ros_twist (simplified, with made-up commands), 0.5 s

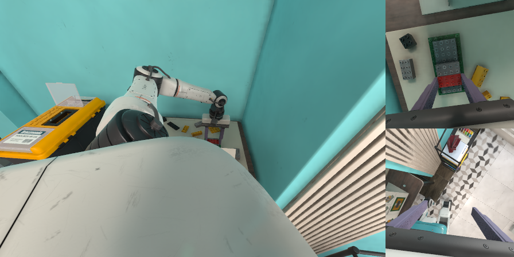R 342 -146 419, 0 0 -100, 0 -100 0, 128. L 358 580 57, 1 0 -100, -92 39 0, 62. Base. Head 73 40. Camera 93 79 608, 22 74 -64, 96 -29 0

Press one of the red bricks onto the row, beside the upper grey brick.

right_twist: {linear: {x: 0.000, y: 0.000, z: 0.000}, angular: {x: 0.00, y: 0.00, z: 0.00}}
right_gripper: {position: 0.128}
left_twist: {linear: {x: 0.001, y: 0.002, z: 0.013}, angular: {x: -0.01, y: 0.00, z: 0.00}}
left_gripper: {position: 0.077}
cmd_vel: {linear: {x: 0.000, y: 0.000}, angular: {z: 0.000}}
head: {pan: 0.00, tilt: 0.00}
